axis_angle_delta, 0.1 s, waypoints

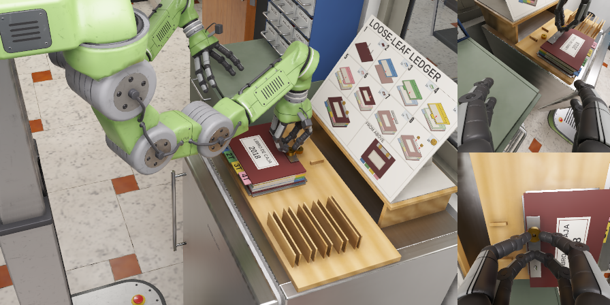R 556 -2 88, 1 -1 -100, -100 2 -1, 10, tips 18 -11 144, 18 16 144, -18 6 146, -18 -3 146. L 485 299 122, 35 -63 -69, -81 -58 12, 126, tips 18 74 147, 18 -74 147, -18 -74 147, -18 74 147. Base. Camera -52 -977 1015, 31 69 -65, 93 -37 5

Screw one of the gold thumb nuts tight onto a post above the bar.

right position: 0.5 -0.1 -1.6; rotation: 0.05 0.03 -1.00 21.6; gripper: 0.0; thumb: 0.1 1.7 -0.9; index: 0.0 -3.0 -1.4; middle: 0.0 -3.1 -2.0; ring: 0.0 3.2 -2.2
left position: 0.3 0.1 -0.1; rotation: -0.11 0.99 -0.01 0.2
base: 0.0 0.0 0.0
